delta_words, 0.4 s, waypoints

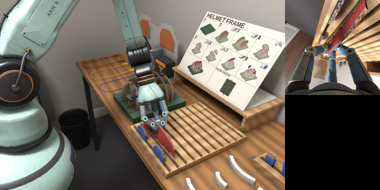R 48 514 623, 25 86 -44, 87 0 50, 3, tips 0 -13 147, 6 4 147, -7 4 147. Base. Camera 587, -1 53 85, 100 1 0

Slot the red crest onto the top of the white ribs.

R left 6 up 55 away 61 ccw 18 open 29t500528481i469481469m530482471 B500500500
